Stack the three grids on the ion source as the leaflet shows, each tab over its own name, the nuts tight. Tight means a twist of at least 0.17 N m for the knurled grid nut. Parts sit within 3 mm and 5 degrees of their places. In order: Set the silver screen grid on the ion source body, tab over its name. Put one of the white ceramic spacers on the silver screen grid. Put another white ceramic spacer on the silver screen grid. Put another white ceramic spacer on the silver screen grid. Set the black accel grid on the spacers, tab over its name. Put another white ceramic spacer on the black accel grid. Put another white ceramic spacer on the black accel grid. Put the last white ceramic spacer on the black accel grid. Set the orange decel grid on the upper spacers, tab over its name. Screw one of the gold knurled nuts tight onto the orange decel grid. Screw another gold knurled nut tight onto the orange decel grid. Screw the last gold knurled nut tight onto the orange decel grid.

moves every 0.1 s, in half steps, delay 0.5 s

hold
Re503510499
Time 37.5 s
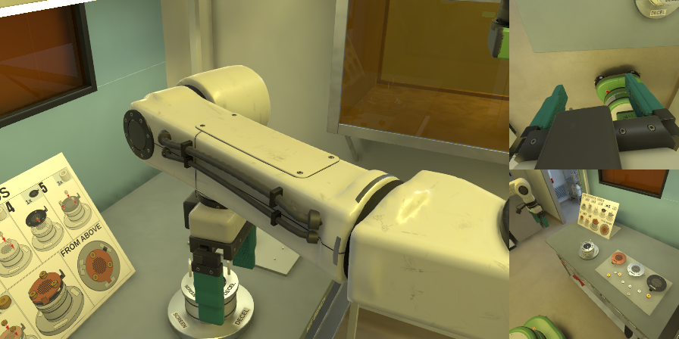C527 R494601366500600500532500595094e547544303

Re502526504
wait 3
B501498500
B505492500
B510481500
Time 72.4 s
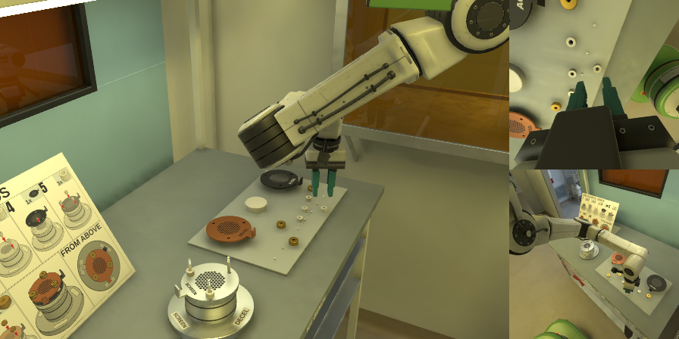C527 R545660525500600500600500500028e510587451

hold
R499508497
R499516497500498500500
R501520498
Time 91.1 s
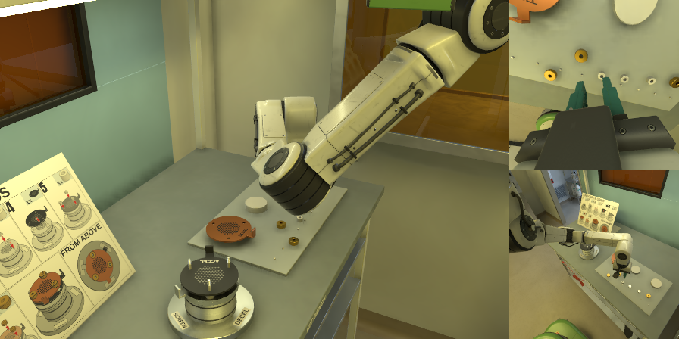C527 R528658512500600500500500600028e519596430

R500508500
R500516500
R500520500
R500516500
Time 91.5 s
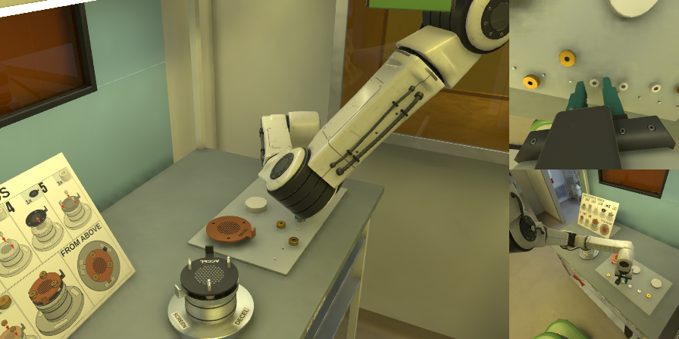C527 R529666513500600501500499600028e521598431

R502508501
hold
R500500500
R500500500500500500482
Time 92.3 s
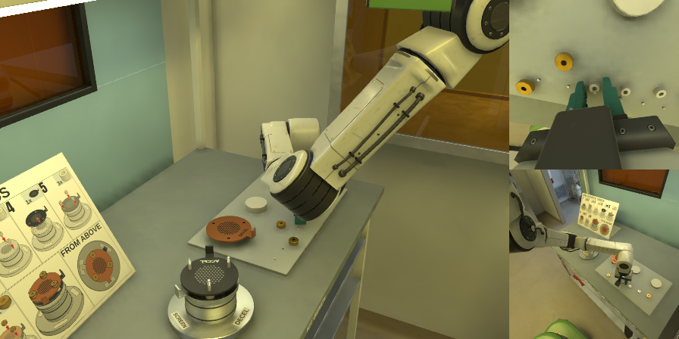C527 R529670513500600501500499600028e522599431

hold
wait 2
R500500500500500500496
R500500500500500500505
hold
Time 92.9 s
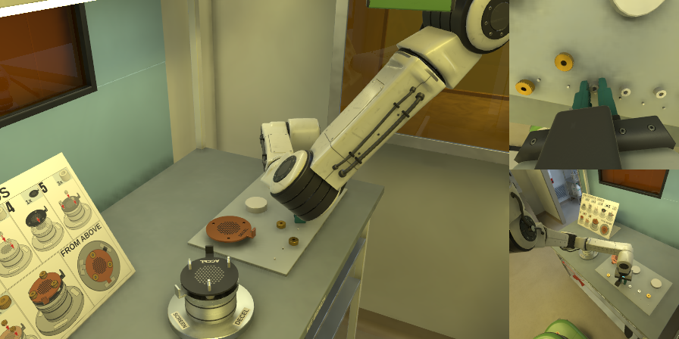C527 R529670513500600501500499600015e522599431

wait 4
R500478500
R499452497
R492430483e477474483
R480420464
R466436438
R455460417
R450472407e500460410
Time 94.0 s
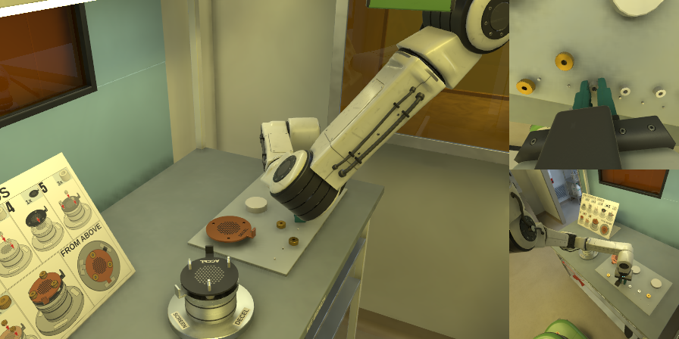C527 R529666513500600501500499600014e521598430

R450474407e503454409
R450474407
R448472406
R448472406
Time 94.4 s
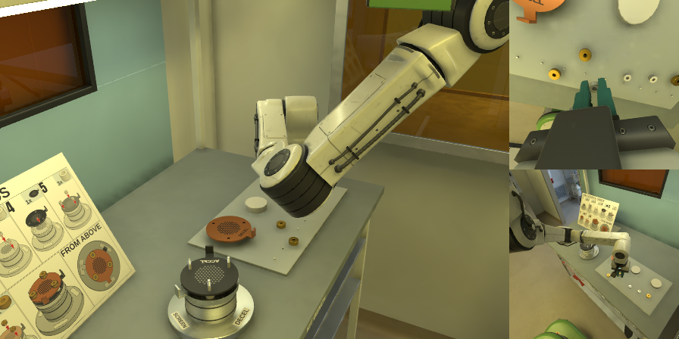C527 R524652503500600501500499600014e518591417

R450474407
R450476407e528452430
R448476406
R449478404
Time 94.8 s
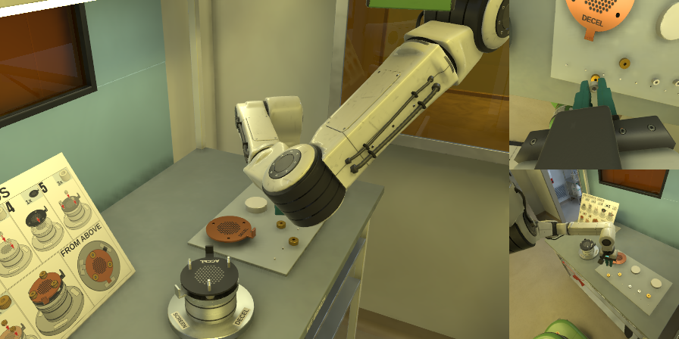C527 R513647483500600501500499600014e521582398

R449482404
R446488405
R446492405e529466462
R447496403e526468467
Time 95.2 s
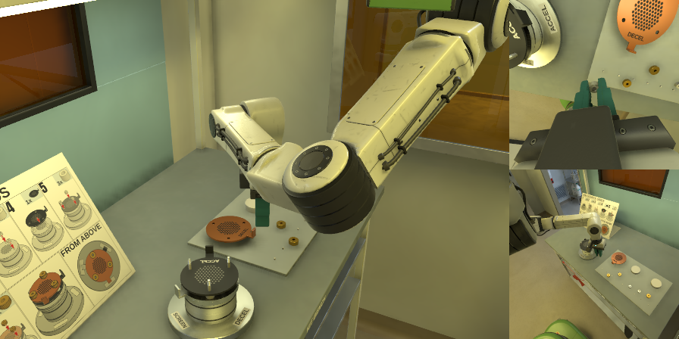C527 R502641463500600501500499600014e527572382

R450502407499500502500e523476474
R462514429
R475524453
R488518478
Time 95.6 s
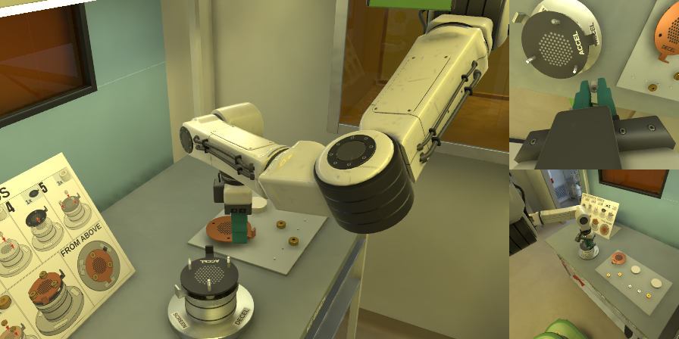C527 R491638442500600501500499600014e535564372

R495506492
hold
hold
R502506501
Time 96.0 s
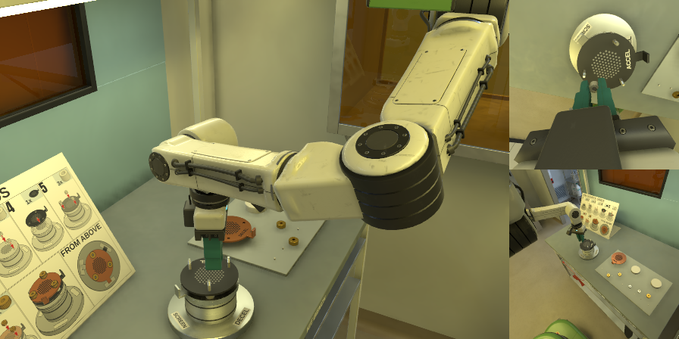C527 R481639424500600501500499600014e539562368

R502514501
R502522501
R502524501
R502524501
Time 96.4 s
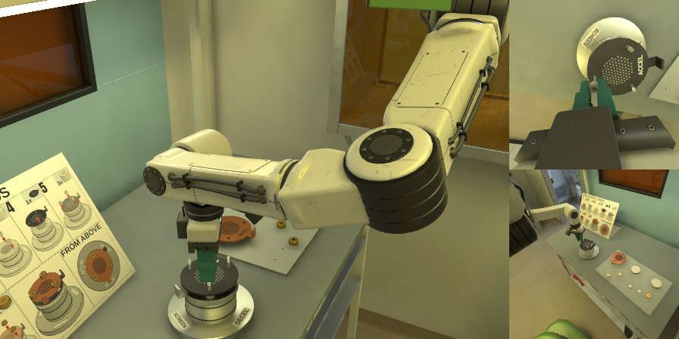C527 R480641422500600501500499600014e540563368

R500520500
R500512500
hold
hold
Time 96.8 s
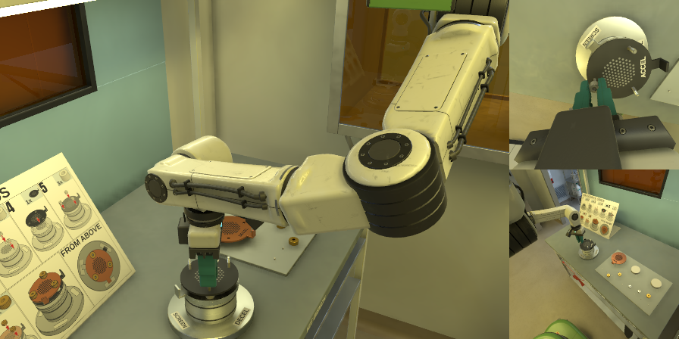C527 R481645422500600501500499600014e540565369

R500500500498500499510
hold
hold
hold
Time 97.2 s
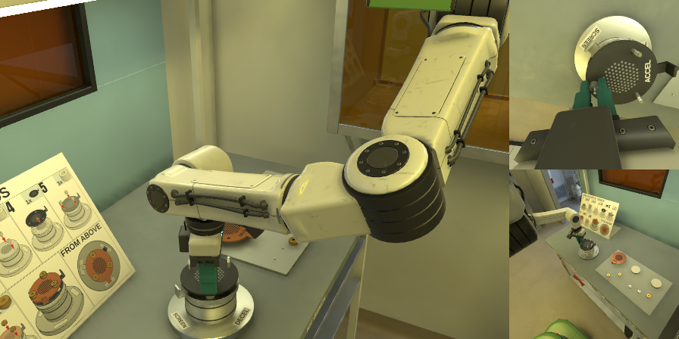C527 R481648422500600500500500600014e540567369

hold
hold
R502496501
R502478501
R502458504500500500504
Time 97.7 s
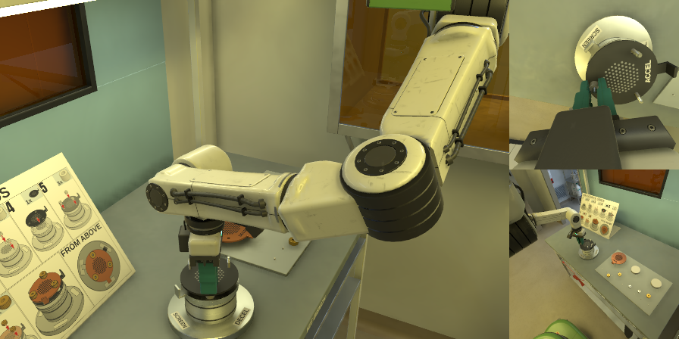C527 R481648422500600500500500600015e540566370

R512450526e492476495
R525452554e483480501
R538476578e477500514
R545502590e471520527
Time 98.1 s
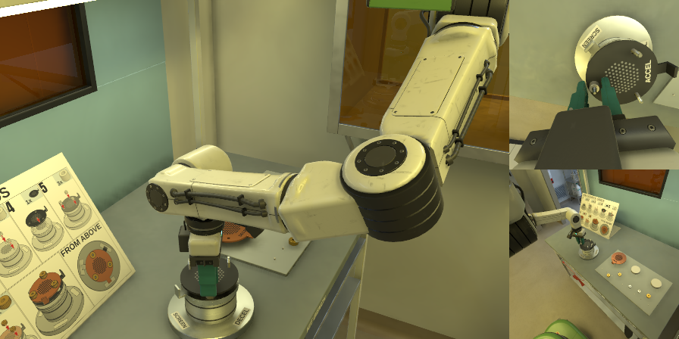C527 R481648423500600500500500600024e540566369

R548514596e468530536
R549514595e466534543
R547514594e466534547
R546514595e464536553
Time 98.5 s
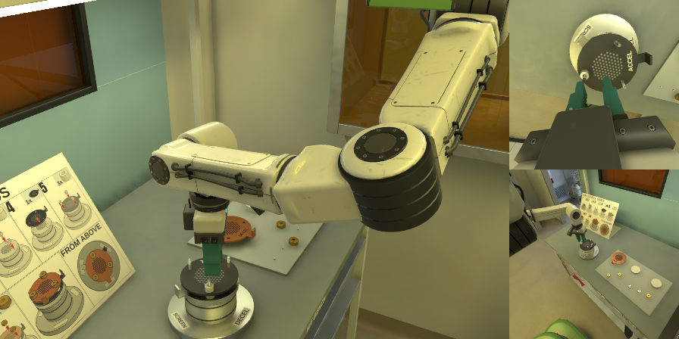C527 R484638430500600500500500600028e536563370

R548514596e463536559
R548514596e464538565
R546514595e467538571
R547514594e471538576
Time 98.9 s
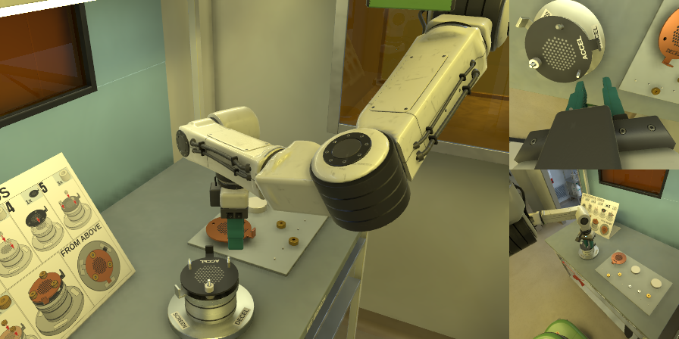C527 R494640451500600500500500600028e529570379

R549514595e473538580
R546514595e477538585
R546512595e481536590
R547514594e487534591
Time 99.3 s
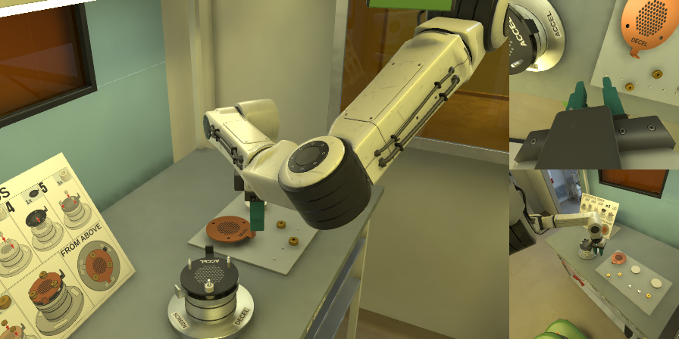C527 R504644472500600500500500600028e521578394

R548514596e491530593
R548514596e496526597
R546514595e500524597
R547514594e506520596
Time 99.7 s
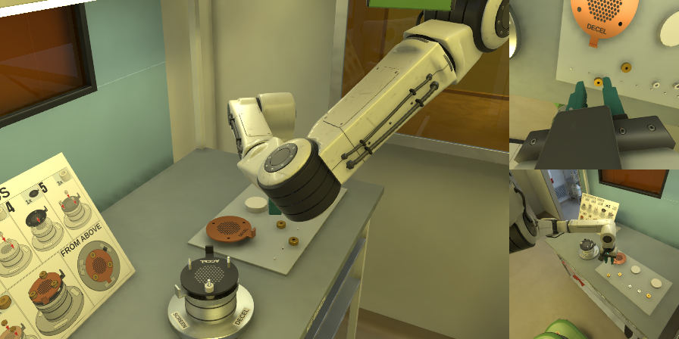C527 R514647492500600499500501600028e515586412

R547514594e510516596
R546518593e515512592
R536534577e519512576
R526548556e521514553
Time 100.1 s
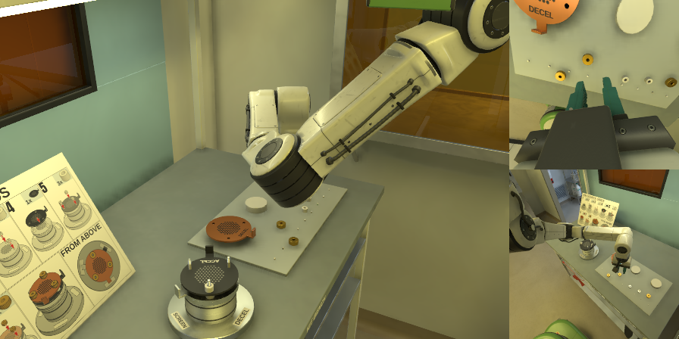C527 R524650513500600499500501600028e514592434

R513554532e521514527
R506552513e516514508
R501532503
hold
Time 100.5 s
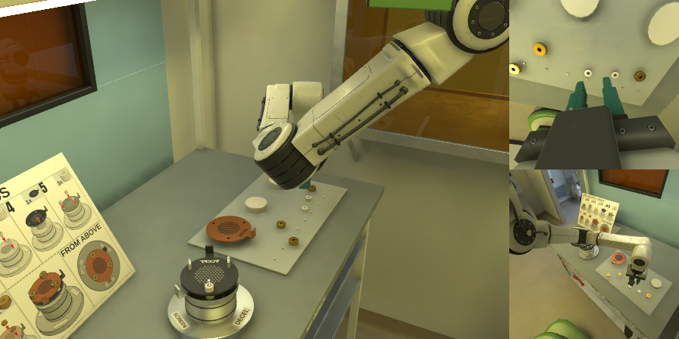C527 R534654533501600499500501600028e517595454

hold
hold
R500508500502500501500
R500516500
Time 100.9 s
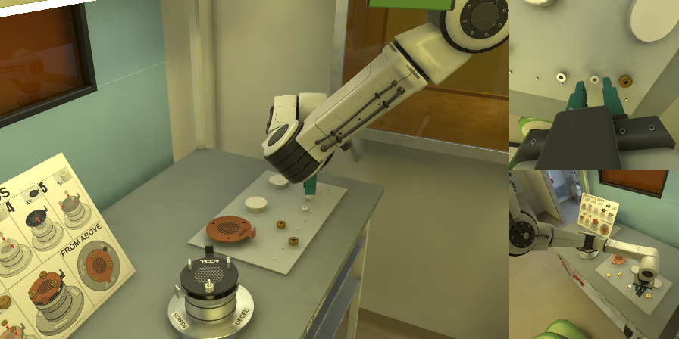C527 R537665539500600499500501600028e521597459

R500520500
R500516500
R500510500
hold
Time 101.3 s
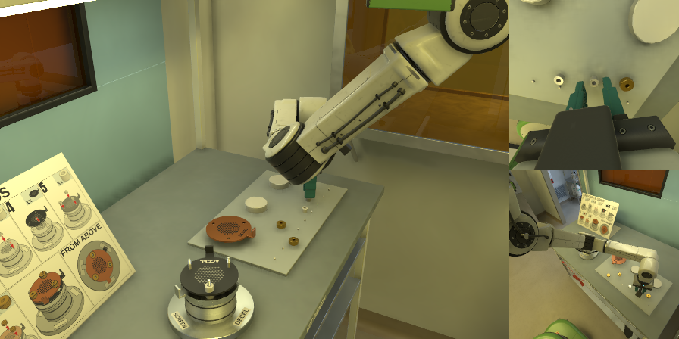C527 R537666539500600500500500600028e521598458

hold
R500498500501500498482
hold
hold
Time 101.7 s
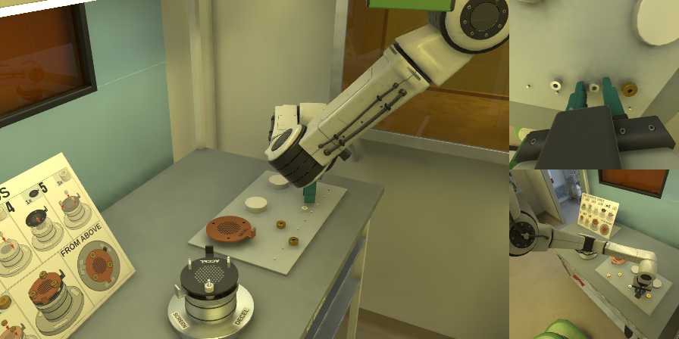C527 R537670539500600500500500600028e522599458

hold
hold
hold
hold
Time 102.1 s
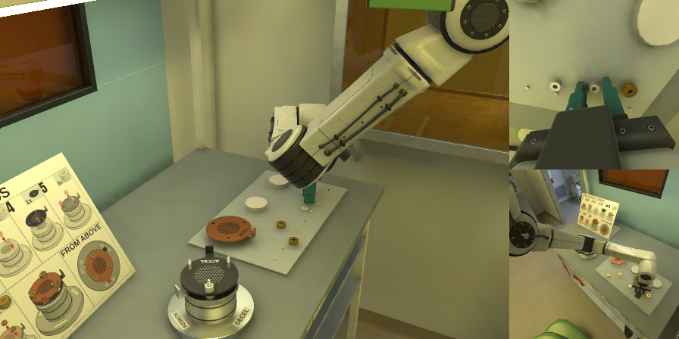C527 R537670539501600501500499600028e522599458

R500500500500500500495
R500500500500500500504
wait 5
R500478500
R499456497
R490432486e475478487
R480424471e468474473
R463440446e470478446
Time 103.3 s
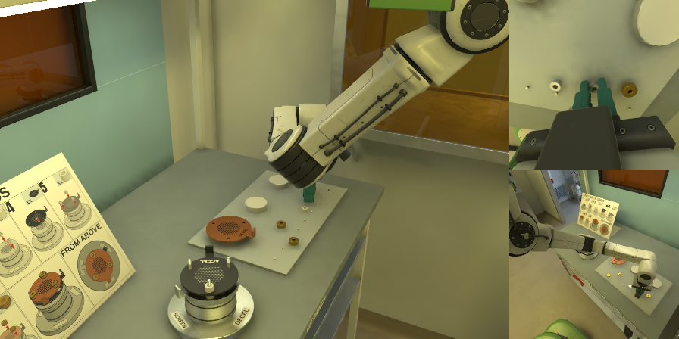C527 R537670539501600501500499600015e522599458

R451466424e479486421
R443478414e484486409
R442482412e488482410
R441482413e493478410
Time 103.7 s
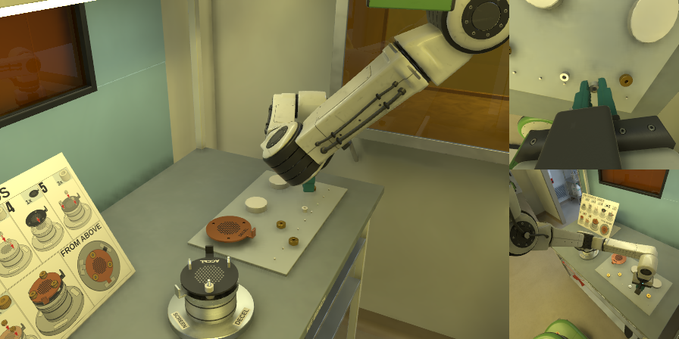C527 R535657536500600501500499600015e517595454

R441482413e496476412
R441480413e498474413
R441482413e503472417
R443482414e508470420
